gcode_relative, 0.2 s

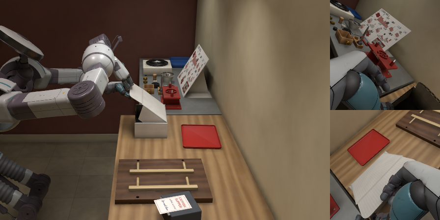R 661 97 252, 24 66 -71, 46 -72 -52, 28, tips 21 34 153, 30 82 155, 6 81 155. L 701 188 130, 82 -38 -42, -40 -91 4, 26, tips 21 -35 153, 30 -80 154, 6 -82 154. Base. Camera 739 -1707 866, 6 92 -40, 100 -6 3

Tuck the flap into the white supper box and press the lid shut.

T1 G91 G1 X-1.0 Y0.7 Z-1.3 A0.0 B0.0 C0.0 S29.8
T1 M100 (middle) -0.1 1.2 0.1
T2 G91 G1 X3.3 Y17.9 Z16.1 A-0.3 B5.3 C-2.8 S45.2
T2 M100 (thumb) -0.1 5.4 0.6
T2 M100 (index) 0.0 -6.9 0.1
T2 M100 (middle) 0.0 -7.3 0.3
